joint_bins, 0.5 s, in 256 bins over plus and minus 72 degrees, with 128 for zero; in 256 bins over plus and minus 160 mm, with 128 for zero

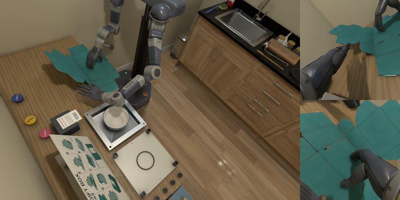R joints -14 8 -24 105 -9 -84 22, 397 -3 804, -10 -3 -99, 96 25 -11, 89, tips 15 -5 124, 21 99 125, 4 99 126, -12 99 122, -28 98 106. L joints 49 51 -59 47 105 -73 -90, 578 249 824, 18 -38 -91, -37 83 -42, 28, tips 56 -104 74, 26 -140 101, 5 -153 102, -18 -145 97, -40 -123 85. Torso joints 569. Base. Camera 866 847 1814, -49 -30 -82, -74 64 21

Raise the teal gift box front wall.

134 129 131 132 142 129 101 240 128 128 128 128 128 128 129 122 127 128 128 128 128 128 128 175 104 116 173 116 127 141 75 127 128 128 128 128 128 128 128 128 128 128 128 128 128 128 128 128 128 128
